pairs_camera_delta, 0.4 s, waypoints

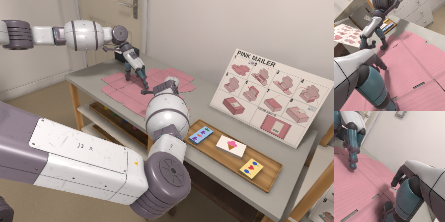R 17 -75 1128, 4 46 89, 27 -86 43, 27, tips 24 26 133, 24 92 135, 9 54 92. L -161 -156 1208, 2 79 61, -79 -36 50, 86, tips 21 14 152, 21 -129 153, 9 -54 93. Base. Camera 641, 9 -79 -60

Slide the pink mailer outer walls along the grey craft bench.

R: position x=-12 y=+12 z=-8 rotation rx=+0.8 ry=+0.2 rz=-0.1 grip=+3 thumb thumb_x=+0 thumb_y=-3 thumb_z=+0 index index_x=+0 index_y=+0 index_z=+0 middle middle_x=+0 middle_y=+0 middle_z=+0 | L: position x=-12 y=+11 z=-9 rotation rx=-0.3 ry=+0.1 rz=-0.2 grip=-1 thumb thumb_x=+1 thumb_y=-1 thumb_z=+0 index index_x=+0 index_y=+0 index_z=+0 middle middle_x=+0 middle_y=+0 middle_z=+0 | base forward=+0 left=+0 turn_left=+0.0
